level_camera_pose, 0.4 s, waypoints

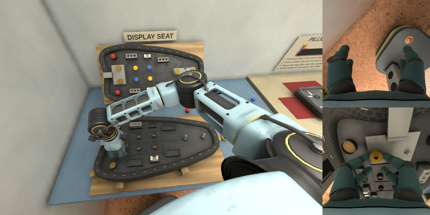R -174 563 230, 9 100 0, -2 0 100, 25, tips 18 -20 131, 19 21 131, -19 19 131, -19 -18 131. L -284 967 -219, 0 100 0, 54 0 84, 112, tips 19 66 131, 19 -66 131, -19 -66 131, -19 66 131. Base. Head -29 50. Camera 1452, 0 77 64, 100 0 0
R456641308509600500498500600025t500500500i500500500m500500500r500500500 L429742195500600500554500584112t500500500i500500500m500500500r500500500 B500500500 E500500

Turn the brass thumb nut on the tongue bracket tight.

R455641304506600493576500565005t501519493i500472488m500474489r500526489
